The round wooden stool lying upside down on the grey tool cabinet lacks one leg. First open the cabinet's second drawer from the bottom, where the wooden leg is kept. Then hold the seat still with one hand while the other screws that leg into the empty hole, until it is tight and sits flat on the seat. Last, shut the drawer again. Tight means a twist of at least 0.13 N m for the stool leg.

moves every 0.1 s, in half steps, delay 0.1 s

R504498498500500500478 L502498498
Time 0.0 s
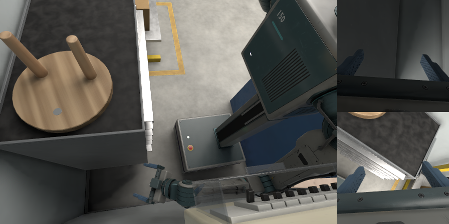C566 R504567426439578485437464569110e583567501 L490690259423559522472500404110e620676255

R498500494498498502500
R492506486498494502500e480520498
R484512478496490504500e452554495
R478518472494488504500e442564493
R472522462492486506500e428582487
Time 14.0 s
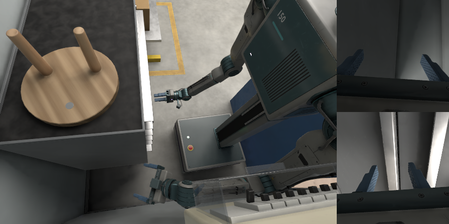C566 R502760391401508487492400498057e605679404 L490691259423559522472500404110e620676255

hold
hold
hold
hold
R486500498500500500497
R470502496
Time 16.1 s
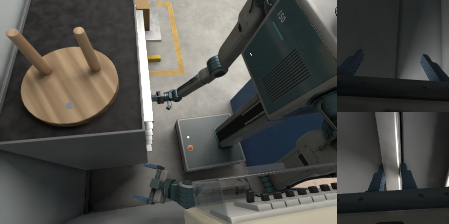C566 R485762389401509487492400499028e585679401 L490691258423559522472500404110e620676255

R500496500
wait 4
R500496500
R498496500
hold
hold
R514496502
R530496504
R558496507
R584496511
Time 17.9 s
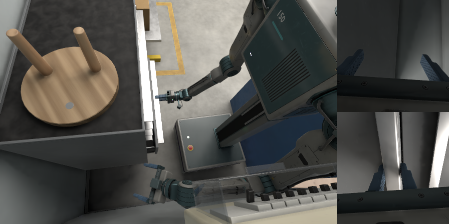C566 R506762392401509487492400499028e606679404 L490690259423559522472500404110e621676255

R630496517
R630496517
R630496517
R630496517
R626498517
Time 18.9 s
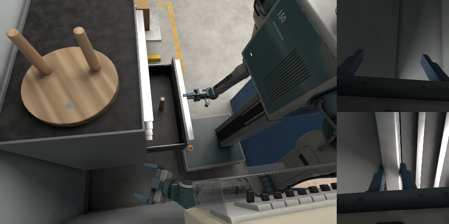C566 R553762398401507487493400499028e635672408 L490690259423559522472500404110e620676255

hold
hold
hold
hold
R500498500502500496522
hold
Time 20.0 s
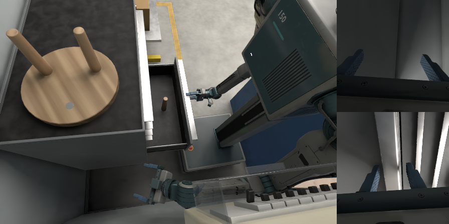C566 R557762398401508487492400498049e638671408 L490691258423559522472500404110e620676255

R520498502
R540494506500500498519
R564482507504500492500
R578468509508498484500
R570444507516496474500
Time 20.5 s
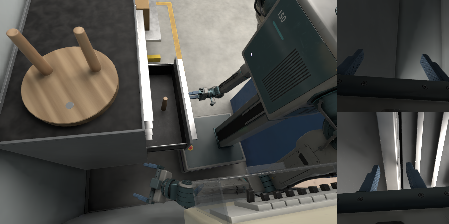C566 R563760399401511487489401497049e641669409 L490691258423559522472500404110e620676255

R550422503522494466500
R520416500524492464500
R498422494522492468500
R476432490522492470500
R460440486522490470500
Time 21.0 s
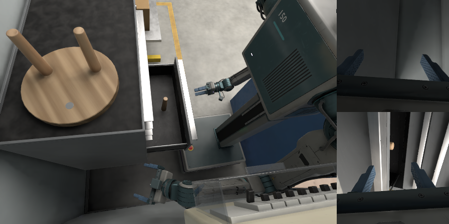C566 R570747399407534486468407483068e665652414 L490690258423559522472500404110e620676255

R434446483524488464500
R412454479528484458500
R390472475531480450500
R378492475533476442500
R376516479533476436500
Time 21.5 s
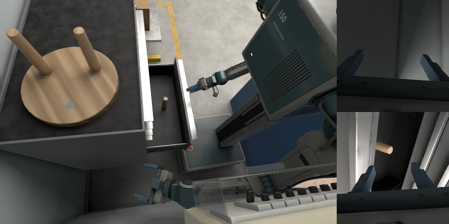C566 R555739395421560486448423463068e669649415 L490690258423559522472500404110e620676255

R380534485531476432500
R392550489529476430500
R402560495527476428500
R418564501523478428500
R432566505521482432500
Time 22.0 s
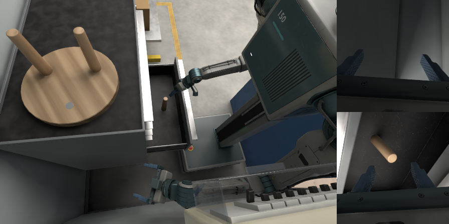C566 R532747392458591492429462441068e643668412 L490690259423559522472500404110e620676255

R448560507515486440500
R464552508513488448500
R476538506508492460500
R486528506506494472500
hold
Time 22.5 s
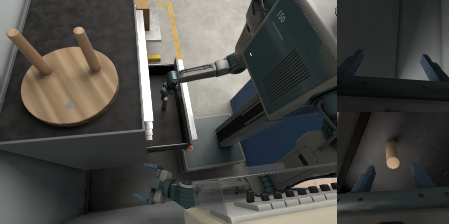C566 R522758394495600499427496432068e613678408 L490691258423559522472500404110e620676255

R498506502502498492500
hold
hold
hold
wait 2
R502500500
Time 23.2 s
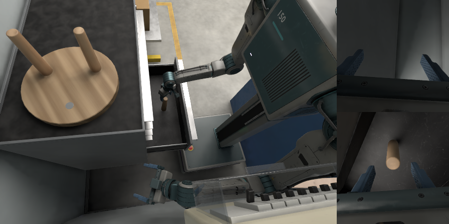C566 R522760394500600500428500431068e607679407 L490691258423559522472500404110e620676255

hold
hold
R502498502
R502498502
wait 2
R502512500500500500496
R500528500500500500490
R500550500
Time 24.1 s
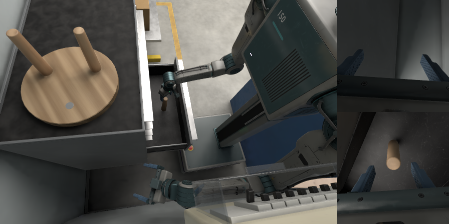C566 R522760394500600500428500431068e607679407 L490690258423559522472500404110e620676255

R498566500500500502486
R500570500
R500566500
R500558502
R502552502500500500496
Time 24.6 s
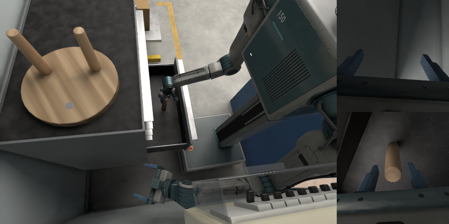C566 R522772394500600500428500431054e603679406 L490691258423559522472500404110e620676255

R500544502
R500536500
R502524500
hold
hold
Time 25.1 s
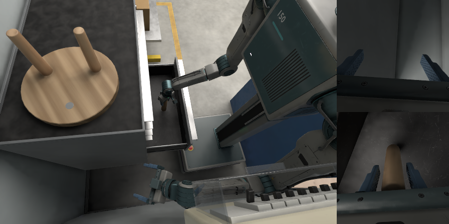C566 R522781394500600500428500431050e598679405 L490691258423559522472500404110e620676255

R502498500500500500460
R500498500500500500460
R500498500500500500460
hold
R502498502498500500462
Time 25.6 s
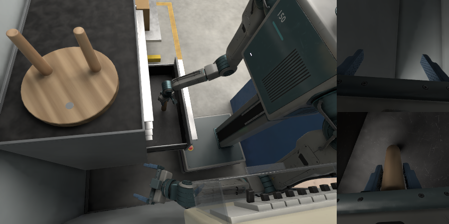C566 R522782394500600500428500431035e598679404 L490691258423559522472500404110e620676255

hold
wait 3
R500498500
hold
hold
hold
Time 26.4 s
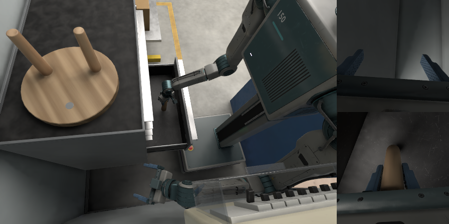C566 R522782394500600500428500431034e598679405 L490691258423559522472500404110e620676255

hold
R500490500e502492498 L502488502e498494500
R500476500e502478498 L502474502e498478500
R502456500e502462500 L502456500e498462500
R502438500e506450500 L502438500e498448498
R502430500e506444500 L502430500e498444496
R502430500e506442500 L502430500e496442498
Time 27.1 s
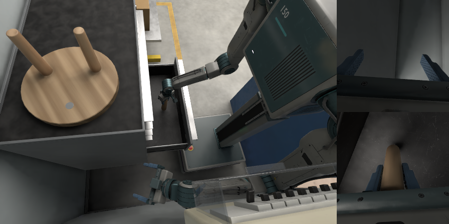C566 R522777394500600500428500431034e598675405 L490685259423559522472500404110e620672255

R500436500e502442500 L502438500e498442500
R500440502e500442500 L500440500e498442500
R500442502e498442498 L502442500e500442502
R500442502e500442498 L502440502e500442502
R502444500e498442498 L502444502e500442502
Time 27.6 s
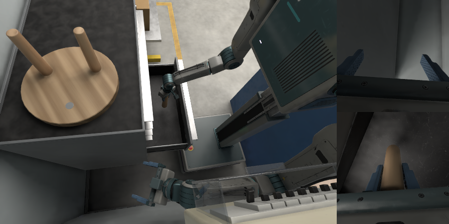C566 R522764394500600500428500431034e599664405 L490673258423559522472500404110e620660254

R502452500e494442496 L502452502e502444504
R502468500e492458496 L502468500e500458504
R500482500
hold
hold
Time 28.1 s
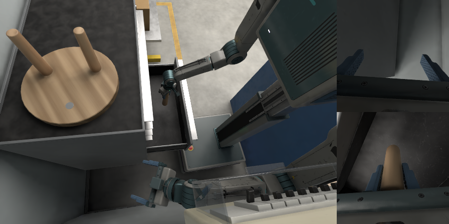C566 R522756394500600500428500431034e598654405 L490665258423559522472500404110e620651255

hold
hold
R502482498498494502500 L500492504506496502497
R502464496496486504500 L498490508512492502492
R502434492492476508500 L492482516520486502500
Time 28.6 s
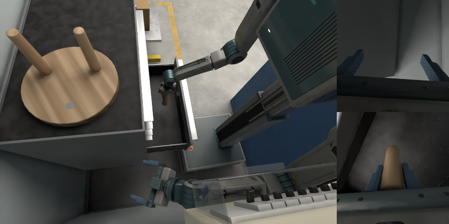C566 R522755394500600499429499430034e598654405 L490665259422559522473501404110e620650255

R502406490490466510500 L488474522530480504482
R500378490486458510500 L482462528540474504500
R496354490482452510500 L476452534550468505483
R492340488478446510500 L464434542562464507500
R492334486476444510500 L453418551572462509480
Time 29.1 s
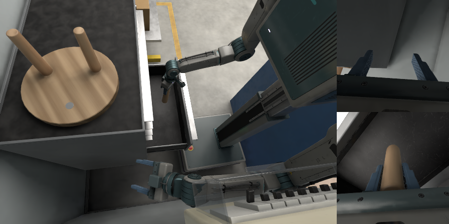C566 R521735392495599490448489415034e608653409 L486659263418552523488524404075e619652259

R490332484474442510500 L445402557582462509500
R490330480474440510500 L443392561588466507481
R492330476474438510500 L445388563592470503500
R492330472474436512500 L451392565594476499484
R494330468474434514500 L461402562596480493500
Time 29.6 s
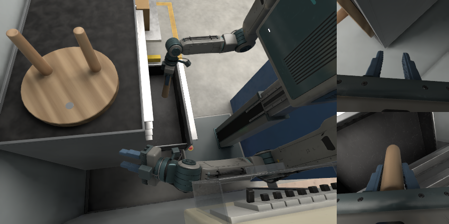C566 R519702388495596471486471405034e611651422 L475640275410534526507572431026e610653270

R494330466474432516500 L469412562596484487488
R494330464474430518500 L475426560596488481500
R494330462474428522500 L479436558596490477495
R492332460474426526500 L483450558594494471500
R490332460474426532500 L483460556592496467500
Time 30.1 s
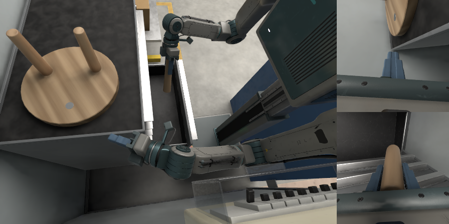C566 R517666381502588453538456419034e597648434 L468624288410523536523597496000e597652282

R484334458476424538500 L485470556590498461500
R475336454476424544500 L483478558588498457500
R463340450477426550500 L481486560585500449500
R451344447477430556500 L479496562581500445500
R435350443477434562500 L475506564575502437500
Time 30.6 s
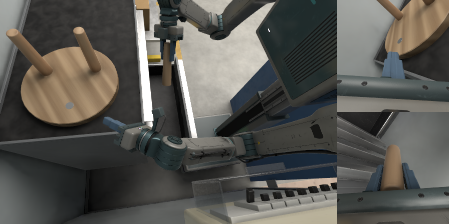C566 R513638373504582442580463453034e580646435 L465620299415523548547576545000e591650287

R421358441479438566500 L471516568567504433500
R407368437481444568500 L465524568557508429500
R397378435485452570500 L463530568543510430500
R387390433489458568500 L465530562527512434500
R379398433493462568500 L469530554513514440500
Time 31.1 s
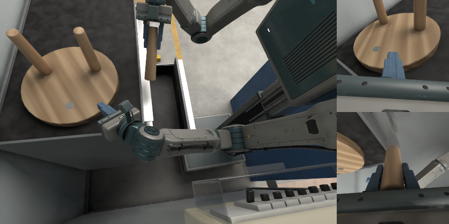C566 R495612362494573432600501492034e554642422 L458624312431536563572525565000e577645292

R373408431499464564500 L475530544503514452500
R369418431503466562500 L478532538500514464500
R365432428511466558500 L482540530498510478500
R363444426519466556500 L486544524
R363458420527462552500 L490540516
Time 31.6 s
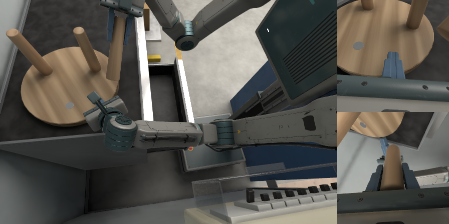C566 R469596348482568429590541517034e533632401 L452632321450552569581501558000e564638294

R367470415535458548500 L496534508500500498500
R373486409544450544500 L500526504
R381500405554442539500 L502520500
R397514405562434531500 L502512500
R413524411566428525500
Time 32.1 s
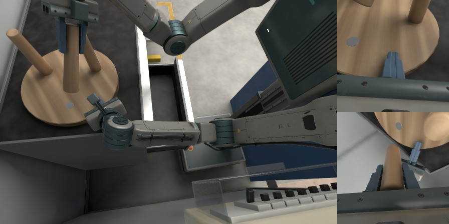C566 R443592331481580443562555556034e518613377 L451638322450552569581500558000e564638296

R433530423568424517500
R447532437566424511500
R463530454562428505500
R474526468556434501500
R484520484548442499500
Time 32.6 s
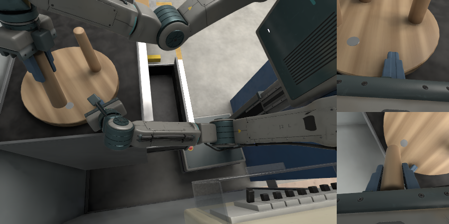C566 R431597317494597476518525595034e510588359 L451638322450552570581500558000e564638295

R490518492538450498500
R494518498530460498500
R496522500522470498500
R498528502
R500532502
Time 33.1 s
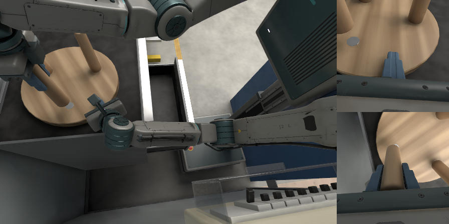C566 R428602315499600499488501599034e508573353 L451638322450552570581500558000e564638295

R502526502502496500500
hold
hold
hold
hold
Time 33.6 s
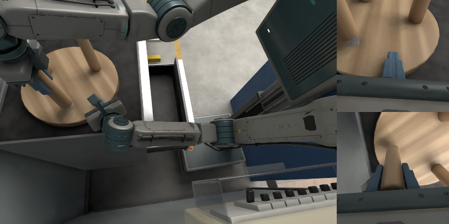C566 R428606315499600500485500599034e508573353 L451638322450552570581500558000e564638295

R502506504
R500516508500500498500
R500522510
R500522510 L502506500
R500520506
R500516504
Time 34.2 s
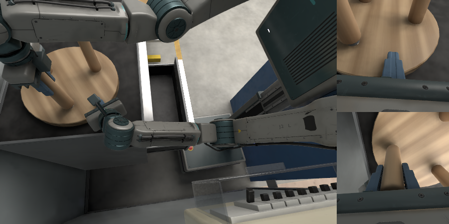C566 R428610316500600500485500599034e508574353 L451638322450552570581500558000e564638295

R502514502
R502512502500504500500
R502510502500522500500
R502506502500546500500
R502506502500574500500
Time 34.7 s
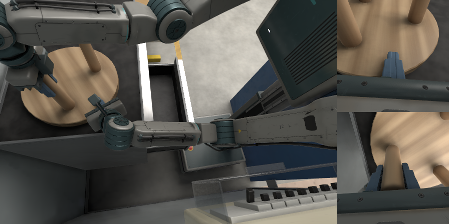C566 R428612317500600500491500600034e508576354 L451638322450552570581500558000e564638295

R502506502500598500500
R502506502500618500500
R502506502500632500500
R502506502500640500500
R502506502500642500500
